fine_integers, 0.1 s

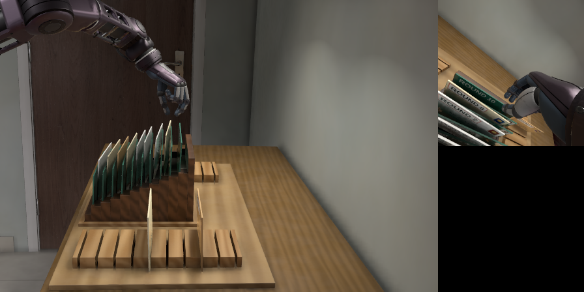R 584 9 266, 2 -2 -100, 99 -11 2, 11, tips 12 28 105, 20 51 106, 5 51 105, -9 34 55, -18 32 50. Base. Camera 574 -1237 521, 10 96 -26, 100 -9 4
58389,902,26577,23169,20746,11,1061,1205,2772,10465,1968,5092,10566,549,5093,10547,-859,3383,5542,-1801,3231,4962,0,0,0

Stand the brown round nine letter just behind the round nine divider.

59617,-4218,26817,23183,20745,-8,1189,1213,2691,10465,1965,5138,10588,548,5160,10577,-867,3422,5535,-1772,3236,4968,-1,5,0
